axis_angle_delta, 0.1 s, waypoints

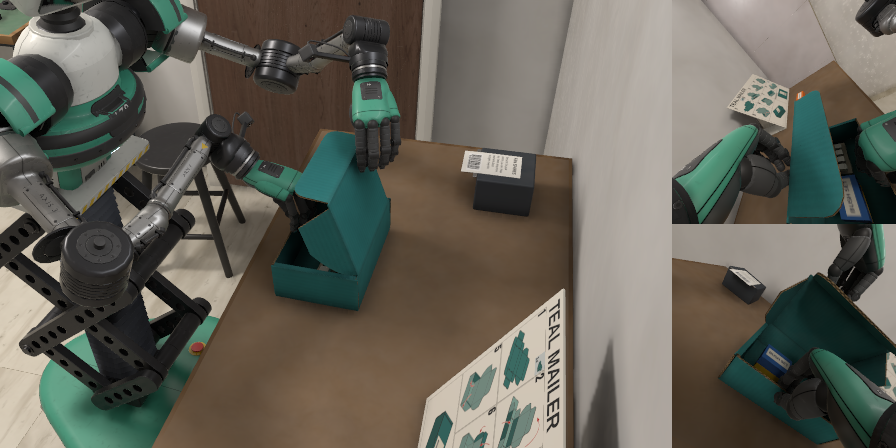R 456 21 64, 24 1 -97, 97 7 24, 0, tips 15 40 124, 20 52 126, 4 53 125, -12 52 122, -28 52 109. L 573 45 198, 8 -19 -98, -39 90 -20, 4, tips 15 -38 124, 21 -56 125, 4 -57 125, -13 -57 122, -27 -59 109. Base. Camera 870 -901 861, -27 73 -63, 94 33 -2

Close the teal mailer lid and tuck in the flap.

right position: 0.0 0.0 0.1; rotation: 0.67 -0.18 -0.72 0.3; thumb: 0.4 3.3 -1.8; index: -0.1 -2.0 -0.9; middle: 0.0 -0.7 -0.4; ring: 0.1 -0.5 -0.2; little: 0.0 -0.1 -0.1
left position: -1.1 -0.1 -0.3; rotation: 0.24 -0.30 0.92 0.9; gripper: 0.5; thumb: 0.1 0.1 0.0; index: 0.0 0.0 0.0; middle: 0.0 0.0 0.0; ring: 0.0 0.0 0.0; little: 0.0 0.0 0.0
base: 0.0 0.0 0.0
